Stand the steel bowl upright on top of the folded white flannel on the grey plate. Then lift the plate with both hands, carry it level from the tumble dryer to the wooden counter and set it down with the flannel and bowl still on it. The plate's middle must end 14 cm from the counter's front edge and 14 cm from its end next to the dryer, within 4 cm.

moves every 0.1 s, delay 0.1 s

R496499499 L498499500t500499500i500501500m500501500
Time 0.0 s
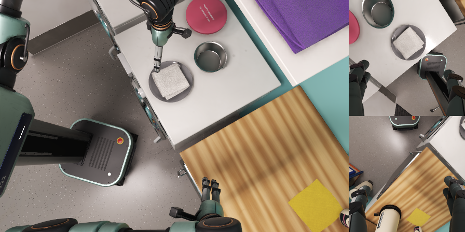C579 R519653220500600500528500596126t500425646i512574647m488574647e442616211 L493676342500600500472500404126t500575645i512426647m488426647e428596383

L501502498497495500500t500491500i500509500m500509500
L506506495492486499500t500488500i500512500m500512500
R497500499 L511510493487478499500t500489500i500511500m500511500
L513513492483474500500t500492500i500511500m500511500
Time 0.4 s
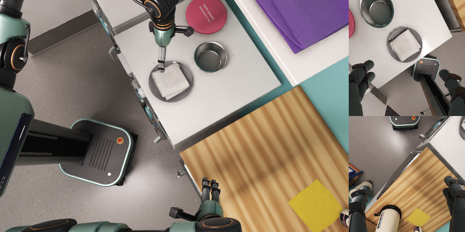C579 R519653220500600500528500596126t500425646i512574647m488574647e442616211 L495678340501600492486492401112t500565646i512436647m488436647e428598384

L515515492481471502500t500493500i500511500m500511500
L515515492481471503500t500494500i500511500m500511500
L515514492481471504500t500494500i500511500m500511500
L514513491481471504500t500494500i500511500m500511500
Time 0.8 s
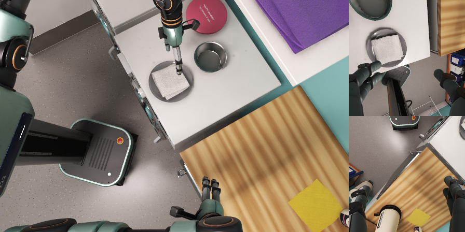C579 R519653220500600500528500596126t500425646i512574647m488574647e442615211 L503685336506594466528465411091t500557646i512449647m488449647e428609387

L513513492480472505500t500493500i500511500m500511500
L512514493479472506500t500492500i500511500m500511500
L512514493479472507500t500491500i500512500m500512500
L512513493479473506500t500491500i500505500m500505500
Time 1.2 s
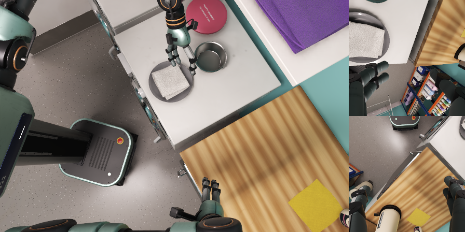C579 R519653220500600500528500596126t500425646i512574647m488574647e442615211 L510691332518581443565447445070t500549646i512461647m488461647e427621390

L511512495480475506500t500491500i500505500m500505500e490535504
L509510495482478506500t500491500i500503500m500503500
L508509496483479505500t500499499
L508509496481478505500t500491498i500510498m500510498
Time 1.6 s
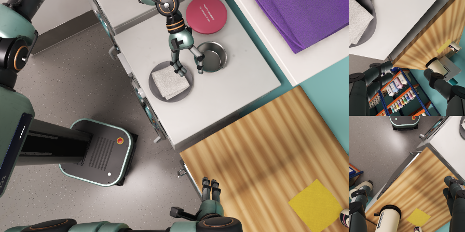C579 R519653220500600500528500596126t500425646i512574647m488574647e442615211 L516696330532566432582445484055t500539646i512467647m488467647e423635391

L509511497479475506500t500495500i500501500m500501500
L509511498478474506500t500495500
L508511500478473506500
L508510501478474505500t500499500
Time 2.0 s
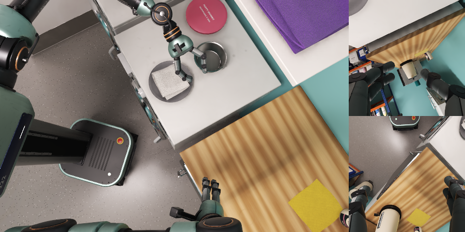C579 R519653220500600500528500596126t500425646i512574647m488574647e442615211 L521701328552548430584455531045t500533645i512471647m488471647e419645391

L507510501478474505500
L506508501478473505500
L504507501478473505500
L503507501478473505500
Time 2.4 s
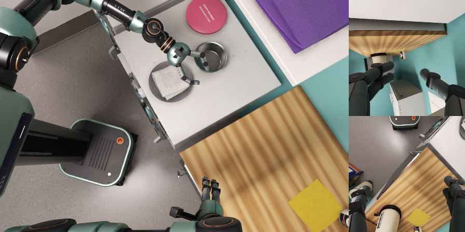C579 R519653220500600500528500596126t500425646i512574647m488574647e442615211 L527706329578530445561484577046t500532645i512469647m488469647e412659388

L503505502479474504500
L502503503478473504500
L500501503478474504500
L500500503477473504500
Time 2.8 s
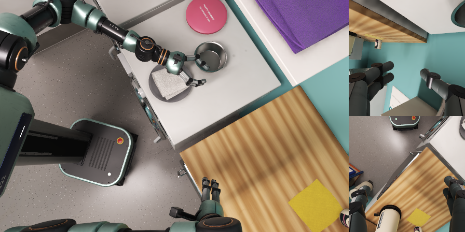C579 R519653220500600500528500596126t500425646i512574647m488574647e442615211 L529709331592523467531512594046t500532645i512469647m488469647e404675381

L500499503477474504500
L499499502476474504500
L499498502477475504500
L499499503477475504500
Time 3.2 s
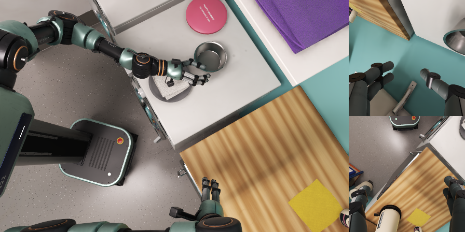C579 R519653220500600500528500596126t500425646i512574647m488574647e442615211 L529709333597523498491547588046t500532645i512469647m488469647e400689368

L498500503476475504500
L497502503476475504500
L497504502476474504500
L497506502476474504500
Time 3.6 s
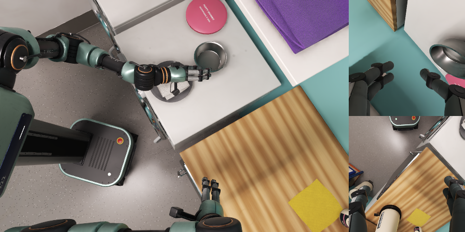C579 R519653220500600500528500596126t500425646i512574647m488574647e442615211 L529710335590535527456574550046t500532645i512469647m488469647e403699353

L497508501476475504500
L497511500477475504500
L496513500478474505500
L496513499479473505500
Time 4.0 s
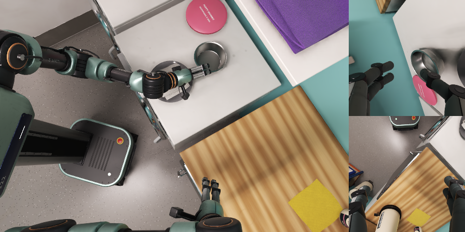C579 R519653220500600500528500596126t500425646i512574647m488574647e442615211 L528716336573554542440580501046t500532645i512469647m488469647e411703339

L495513498479472505500
L494513497481471505500
L493512497483471505500
L493509497486474504500
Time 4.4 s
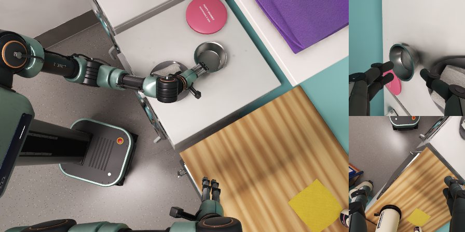C579 R519653220500600500528500596126t500425646i512574647m488574647e442615211 L525723336548573549445569453046t500532645i512469647m488469647e422702330

L493505496490478504500
L495502497494487502500
L498499499
hold
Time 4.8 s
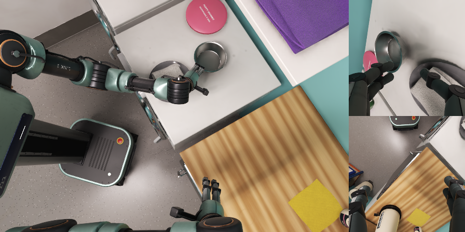C579 R519653220500600500528500596126t500425646i512574647m488574647e442615211 L523725335532581550457559432046t500532645i512469647m488469647e430700326

L499498500500500500500
hold
L500499500t500496500i500505500m500505500
L502504505t500495500i500506500m500506500
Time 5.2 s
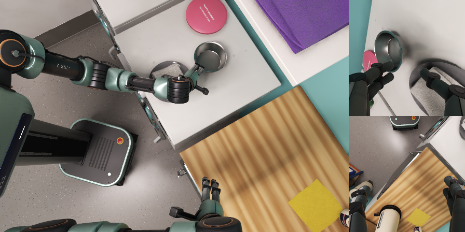C579 R519653220500600500528500596126t500425646i512574647m488574647e442615211 L523725335531581550457559431046t500532645i512469647m488469647e431699326

L505509511500501500500t500495500
L508514516500502500500t500495500i500506500m500506500
L510517518501502500500t500495500i500506500m500506500
L510519518t500495500i500506500m500506500
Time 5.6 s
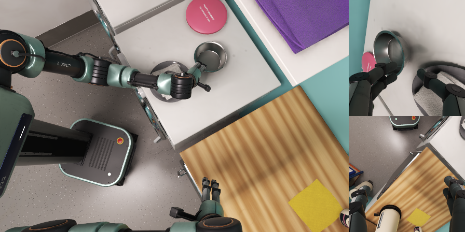C579 R519653220500600500528500596126t500425646i512574647m488574647e442615211 L526731340532581549456559432033t500526645i512476647m488476647e431698330

L510520517500501500500t500495500i500506500m500506500
L509521515t500495500i500506500m500506500
L507521513500501500500t500495500i500506500m500506500
L505518510t500495500i500506499m500506499
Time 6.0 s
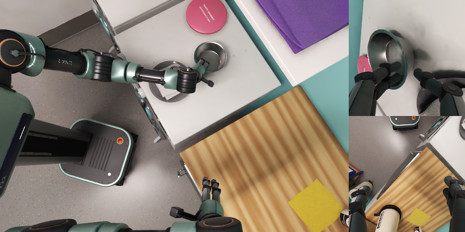C579 R519653220500600500528500596126t500425646i512574647m488574647e442615211 L531740348532581549455559433020t500520645i512483647m488483647e434697333

L503513506t500495500i500506499m500506499
L501506502t500495500i500506500m500506500
Lt500495500
Lt500495500i500504500m500504500
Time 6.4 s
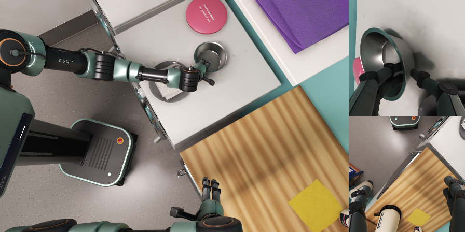C579 R519653220500600500528500596126t500425646i512574647m488574647e442615211 L533746350532581549455559433007t500514645i512490647m488490647e435696333

Lt500495500i500505500m500505500
Lt500495500i500505500m500505500
Lt500497498i500503498m500503498
L498499500t500489494i500509495m500509495
Lt500482490i500514492m500515492
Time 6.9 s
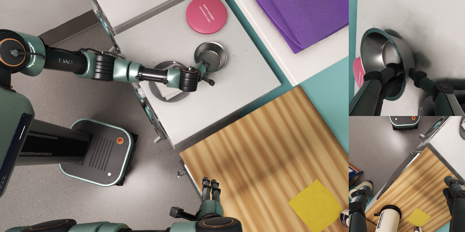C579 R519653220500600500528500596126t500425646i512574647m488574647e442615211 L533745350532581549455559433000t500510646i512493647m488492647e435696333

Lt500481489i500515492m500516492
Lt500481490i500515493
hold
Lt500482491
L499497499
L498495499
hold
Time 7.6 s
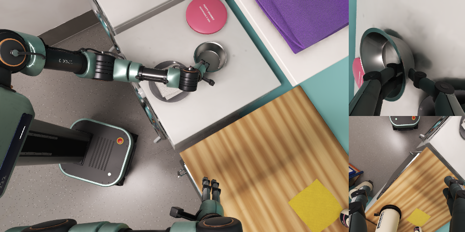C579 R519653220500600500528500596126t500425646i512574647m488574647e442615211 L533745350532581549454559433000t500508644i512494646m488493646e435696333

hold
hold
L498488498501500498500
L496476496503501497500
L490465493504503496500
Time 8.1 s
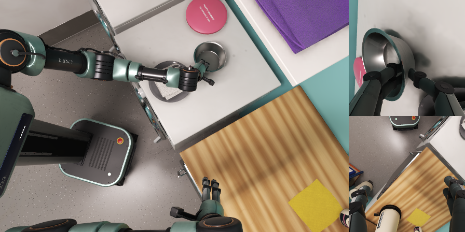C579 R519653220500600500528500596126t500425646i512574647m488574647e442615211 L533743350533581549455559433000t500508644i512493646m488493646e434696334

L482460491505505496500
L469467488504509497500
L457479486502514499500
L452490486501517499500
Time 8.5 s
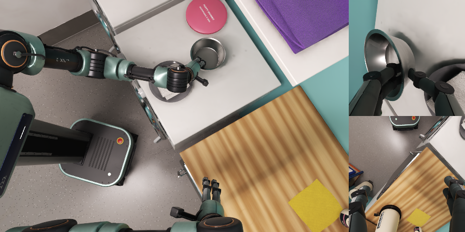C579 R519653220500600500528500596126t500425646i512574647m488574647e442615211 L527730347540576551454565439000t500508644i512493647m488493646e425699338

L451496486501517499500
L451499486501517500500t500483491i500516492m500516492
L453499486500517500500
L459499488500515500500
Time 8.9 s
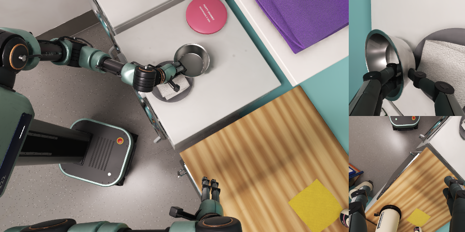C579 R518653220500600500528500596126t500425646i512574647m488574647e442615211 L505727340553575539440566455000t500508644i512493647m488493646e403699351

L468498491500512500500
L482499494
L494499497500502500500
L499499499
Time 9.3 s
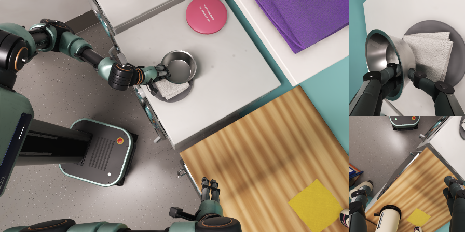C579 R518652220500600500528500596126t500425646i512574647m488574647e442615211 L491726336559575529433566466000t500508644i512493647m488493646e391693362

hold
L497500499
L490505494501500499500
L482510489
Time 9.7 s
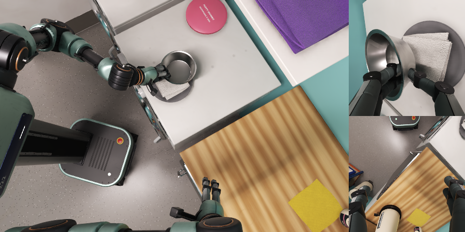C579 R519653220500600500528500596126t500425646i512574647m488574647e442615211 L491727336559576529432565466000t500508644i512493647m488493646e391693362

L480516488501500499500
L484520490501501498500
L490520493
L495516497i500517491
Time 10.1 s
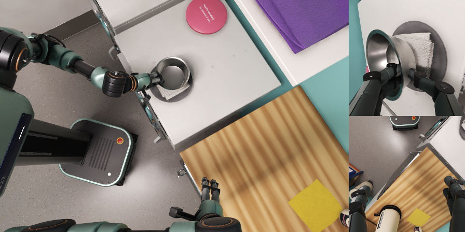C579 R518653220500600500528500596126t500425646i512574647m488574647e442615211 L485733332560575529433566467000t500508644i512493647m488493646e378698351

L498508500
L499502500
hold
hold
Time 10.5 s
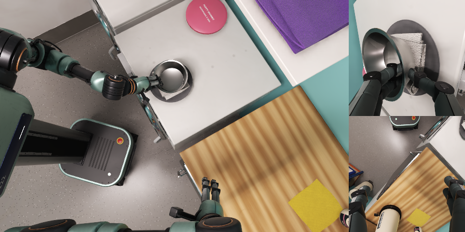C579 R519653220500600500528500596126t500425646i512574647m488574647e442615211 L483739331560574529433567468000t500508644i512494646m488493646e376699347

L499497499500500500500t500487494i500512494m500512494
L499497499t500496498i500504498m500504498
L499498499500499500500t500501500i500499500m500499500
Lt500502500i500498500m500498500
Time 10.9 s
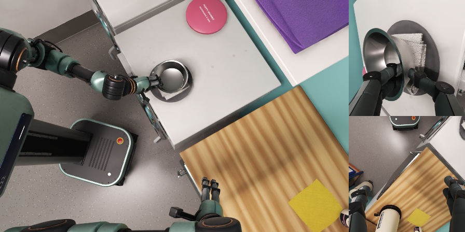C579 R518653220500600500528500596126t500425646i512574647m488574647e442615211 L483738331560574529433567468000t500509645i512493646m488492647e376699347

Lt500503500i500497500m500497500
L497497499t500504500i500496500m500497500
L495491498t500511500i500489499m500490499
L491485496500501500500t500508501i500491500m500491500
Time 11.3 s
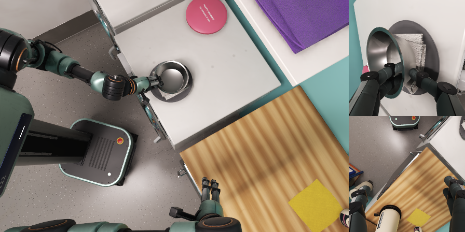C579 R519653220500600500528500596126t500425646i512574647m488574647e442615211 L483738331560574530433567467005t500512645i512490647m488489647e376699347

L483484492501503498500i500493500
L476486489502505495500m500497500
L472496490504507492500t500501500
L473508493505509490500
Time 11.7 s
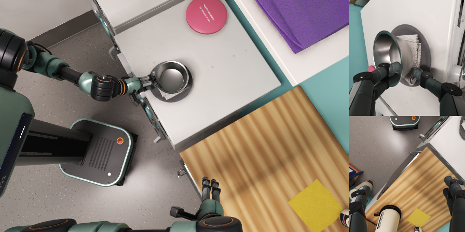C579 R519653220500600500528500596126t500425646i512574647m488574647e442615211 L476732327565571527435571472022t500520645i512481646m488480647e367697344

L482520502504509489500
L491529511503508490500
L497529513502506492500
L498523510502504494500
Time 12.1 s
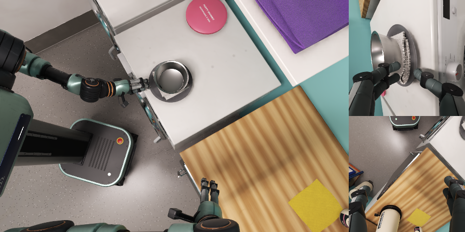C579 R518653219500600500528500596126t500425646i512574647m488574647e442615211 L469742329578558523444581484023t500521645i512481646m488480646e352689344

L498512505501503496500
hold
hold
hold
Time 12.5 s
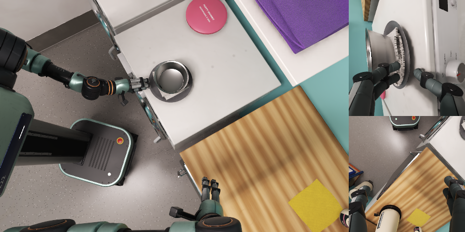C579 R518653220500600500528500596126t500425646i512574647m488574647e442615211 L469746331581554520447584487023t500521645i512481646m488480646e352687347

hold
hold
hold
L499500499
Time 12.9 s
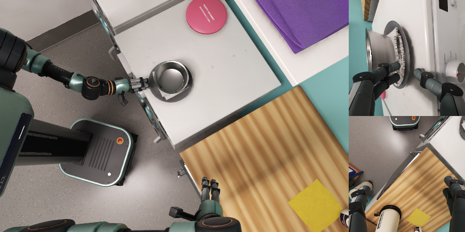C579 R518653220500600500528500596126t500425646i512574647m488574647e442615211 L469746331581555520447584487023t500521645i512481646m488480646e352687347

hold
hold
L499499500
hold
R499504499502499499500t500508500i500492500m500492500 L501500500t500495500i500505500m500504500
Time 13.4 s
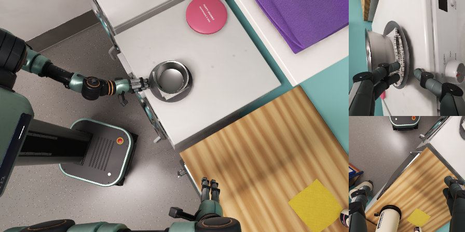C579 R518653220500600500528500596126t500425646i512574647m488574647e442615211 L469746331581554520447584487023t500521645i512481646m488480646e352688347

R502512500505498499500t500512500i500488500m500488500 L505502501
R505521501508497498500t500511500i500489500m500489500 L507503501m500504500
R507527501511495497500t500509499i500490499m500490499 L508504501t500495500i500505500m500505500
R507534501513495497500t500507500i500489500m500489500 L508504501t500495500i500505500
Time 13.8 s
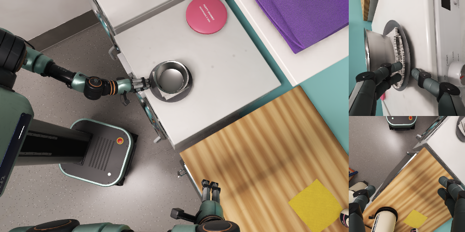C579 R520658220501600507525493597109t500436646i512563647m488563647e443621209 L471748332581554520447584487015t500516645i512485646m488484646e354689347

R506537501514495496500t500506500i500489500m500489500 L507503502i500505500m500505500
R504540502515495495500t500506500i500488500m500488500 L505502501t500501500i500505500m500505500
R502540502515495495500t500507500i500489500m500489500 Lt500501500i500505500m500505500
R500543501515496495500t500507500i500489500m500489500 L501500500i500505500m500505500
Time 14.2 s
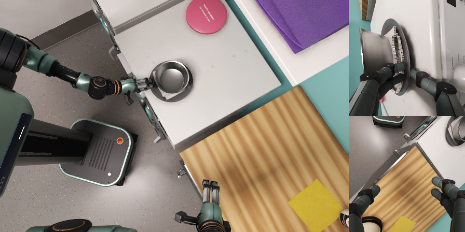C579 R523674222506596527516472595089t500444646i512550647m488550647e443637205 L475749332581555520447584487006t500513646i512490647m488489647e357690348

R497544501515496495500t500508500i500488500m500488500 L500501500i500504500m500505500
R494544502515496495500t500508500i500488500m500488500 L500502500t500498499i500501499m500501499
R490544504514497495500t500509500i500488500m500488500 Lt500491496i500506497m500505497
R486545505514497495500t500509500i500488500m500488500 L500500498500501499500t500483492i500512494m500511494
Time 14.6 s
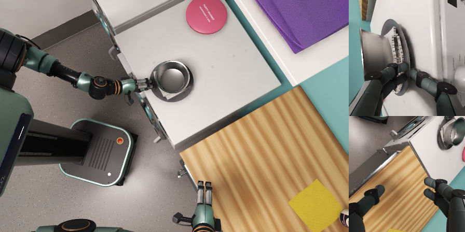C579 R523693223510587549508451587066t500453646i512536647m488536647e439655201 L475750332581555520447584487001t500512645i512495647m488494646e358691348

R484544506514497496500t500510500i500495500m500495500 L499498493500504499500t500479489i500517491m500516492
R481542508514497497500t500512500i500494500m500494500 L498498486500507499500m500514493
R478539509513497497500t500512500 L498498481500510499500t500480489i500518491m500514493
R475538511513498498500t500502499i500497499m500497499 L497497476500514500500
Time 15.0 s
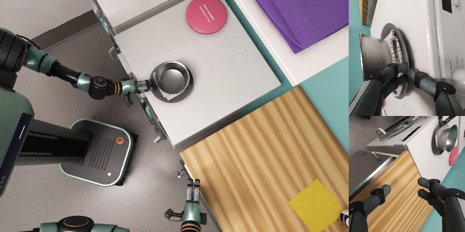C579 R517713227512574566500433575045t500464646i512527647m488527647e430672198 L475750329582555515446584490000t500510644i512495646m488496644e357691348

R474537513513498500500t500509498i500491498m500491498 L498498471500517500500i500518490m500512494
R474536514512498501500t500503499i500498499m500498499 L499498470500518500500i500519490m500511495
R472536515513498501500t500511498i500494499m500494499 L501499469500519500500
R470534516513499501500t500501501i500504501m500504501 L502499468500519500500
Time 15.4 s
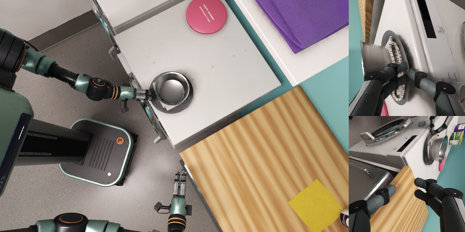C579 R506729233510560579497421561029t500473645i512520646m488520646e422682198 L474749317584555497445584502000t500510644i512495646m488497644e356690346

R470530517513500502500t500500501 L503499469500518500500
R471528517512500503500 L503499471500518500500
R473525515511500503500 L503498474500516500500
R477519512509501502500 L503498479500513500500
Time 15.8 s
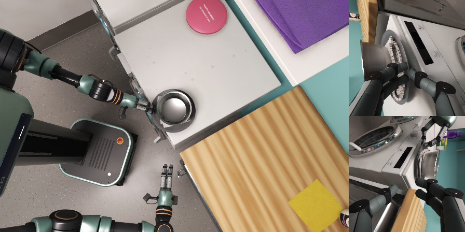C579 R493743241508544590500410544031t500475645i512523646m488523646e415689199 L476750303580555475448584517000t500510644i512495646m488497644e358693345

R482514509506501502500 L502499484500510500500
R488508505504501502500 L500499490500507500500
R494503502 L499499495
hold
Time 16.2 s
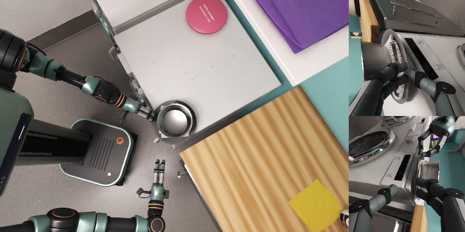C579 R486749245509534594503406534031t500475645i512524647m488524647e412692200 L477750296575555464451584524000t500510644i512495646m488497644e361695344

R499499500
Lt500479489i500519489m500510496
hold
hold
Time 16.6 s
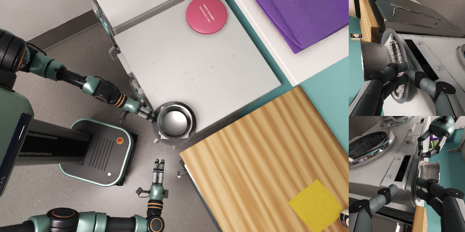C579 R486750245509534594504406534031t500475645i512524647m488524647e412692200 L477750295575555463451584524000t500510644i512495646m488497644e362695344

R498497500
hold
hold
R499499499
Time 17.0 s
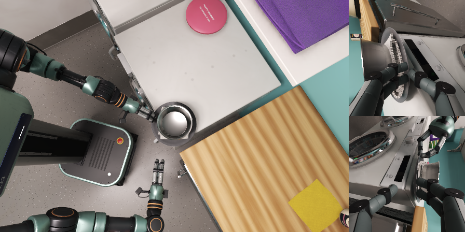C579 R486750245509534594503406534031t500475645i512524647m488524647e411692200 L477750296575555463451584524000t500510644i512495646m488497645e362695344

hold
Lt500484492i500515492m500508496
L499499500t500494498i500505498m500503499
L499500500500499500500t500501500i500499500m500499500
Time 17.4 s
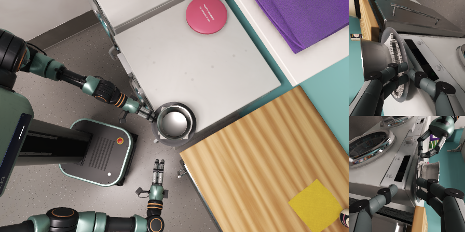C579 R486750245508534594504406534031t500475645i512524647m488524647e411692200 L477750296575555463451584524000t500510644i512495646m488497645e362695344

L502501500500495500500t500502500i500498500m500498500
L505502500501490499500t500503500i500497500m500497500
L506502500502487499500t500504500i500496500m500496500
L506501499502488500500
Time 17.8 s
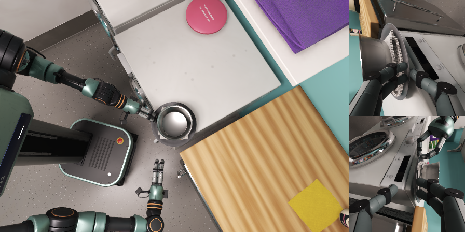C579 R485750245509534594503406534031t500475645i512524647m488524647e411692200 L478750296578554469450584521002t500513645i512493646m488494645e360696339

L503500500501493500500t500502499
L500499500
hold
hold
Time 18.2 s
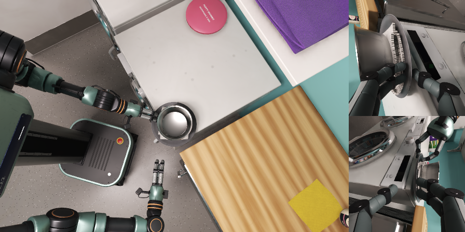C579 R486750245509534594503406534031t500475645i512524647m488524647e411692200 L480751296581555479448584517008t500516645i512490646m488492645e359698331

Lt500499501i500497500m500497501
Li500496500m500496501
Lt500498501i500505500m500502501
L500500500500499500500t500496501i500505500m500503501
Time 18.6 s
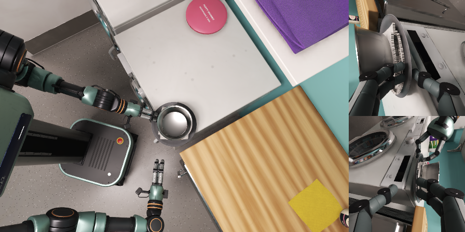C579 R486750245508534594503406534031t500475645i512524647m488524647e411692200 L480751296581555479448584516009t500516645i512488646m488490646e359698331

Lt500498500
L499500500t500501500i500505500m500505500
Li500505500m500505500
Li500505500m500505500
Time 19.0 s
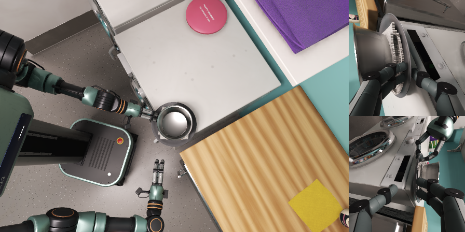C579 R486750245508534594503406534031t500475645i512524647m488524647e411692200 L480751296581555480448584516004t500514646i512493647m488492647e359698330

L498499500500501500500i500501500m500506500
L496497499499504500500t500494498i500504498m500505498
L494497498498507500500t500485494i500512494m500512494
L492499496498510501500t500477489i500518491m500518490
